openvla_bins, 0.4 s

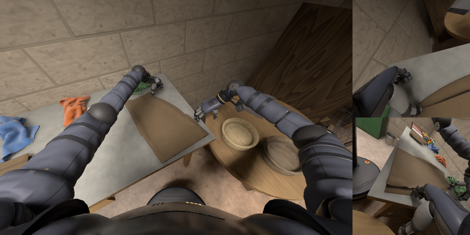R 170 9 672, 0 61 79, -99 14 -10, 90, tips 15 -6 124, 21 99 125, 4 99 125, -13 100 121, -28 99 105. L -131 -180 815, -1 61 79, -50 68 -53, 71, tips 15 -4 124, 21 -89 125, 4 -89 125, -12 -90 121, -28 -91 108. Base. Head 0 53. Camera 1363, 0 -61 -80

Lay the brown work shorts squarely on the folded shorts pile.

120 109 110 128 138 141 208 128 133 128 128 124 128 128 123 128 128 123 128 128 124 130 125 125 100 131 124 118 189 128 128 128 128 128 128 128 128 128 128 127 128 128 127 128 128 128 128 128 128
